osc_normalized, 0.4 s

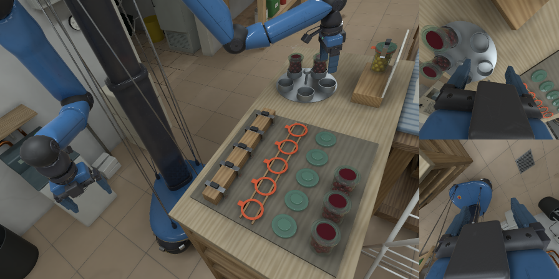R 315 -288 135, 0 0 -100, 0 -100 0, 94. L 337 655 155, 4 8 -100, 87 -50 -1, 80. Base. Camera 871 -74 719, -65 23 -73, 51 84 -19

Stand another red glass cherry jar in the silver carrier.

[0.000, 0.000, 0.000, 0.000, 0.000, 0.000, -1.00, 0.451, -0.395, -0.015, 0.017, -0.012, -0.269, -0.70, 0.000, 0.000, 0.000]
